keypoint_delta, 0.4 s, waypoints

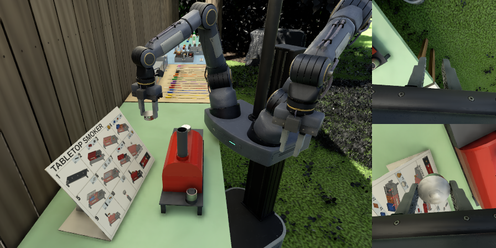R -152 413 839, 0 100 0, 89 0 -45, 50. L 286 378 537, 0 100 0, 77 0 -64, 26. Base. Camera 675, 0 48 88, 100 1 0

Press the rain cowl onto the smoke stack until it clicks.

R580440385504500482497500517 L500500500 B500500500
